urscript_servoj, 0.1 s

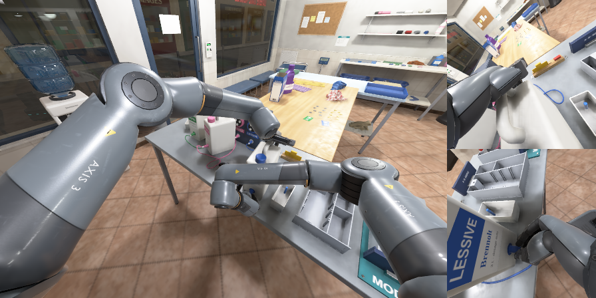R joints 73 35 -86 99 -128 103 54, 500 -93 931, 80 -14 -59, -51 -68 -53, 4, tips 14 31 124, 24 53 122, 6 51 119, -13 40 67. L joints 116 16 -120 60 -65 29 -145, 637 -177 1066, 7 -3 -100, -87 49 -8, 0, tips 58 -90 67, 27 -80 123, 6 -82 121, -16 -80 121. Torso joints 715. Base. Camera 138 3 1480, 77 4 -64, 4 -100 0
servoj([1.2772, 0.6179, -1.4952, 1.7337, -2.2399, 1.8019, 0.9501]) # right
rq_move(243) # right
set_thumb([0.014, 0.031, 0.124]) # right
set_index([0.024, 0.053, 0.122]) # right
set_middle([0.006, 0.051, 0.119]) # right
set_ring([-0.013, 0.040, 0.067]) # right
servoj([2.0332, 0.2845, -2.0906, 1.0521, -1.1345, 0.5098, -2.5248]) # left
rq_move(255) # left
set_thumb([0.058, -0.090, 0.067]) # left
set_index([0.027, -0.080, 0.123]) # left
set_middle([0.006, -0.082, 0.121]) # left
set_ring([-0.016, -0.080, 0.121]) # left
set_torso([0.715])
set_base([0.000, 0.000, 0.0000])

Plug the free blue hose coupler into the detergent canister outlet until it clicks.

servoj([1.3008, 0.6145, -1.5189, 1.7395, -2.2125, 1.7918, 0.9745]) # right
rq_move(255) # right
set_thumb([0.025, 0.063, 0.112]) # right
set_index([0.023, 0.039, 0.115]) # right
set_middle([0.006, 0.037, 0.109]) # right
servoj([2.0479, 0.2886, -2.0977, 1.0686, -1.1417, 0.5034, -2.5031]) # left
set_index([0.026, -0.077, 0.124]) # left
set_ring([-0.015, -0.076, 0.121]) # left
set_base([0.000, 0.000, 0.0006])
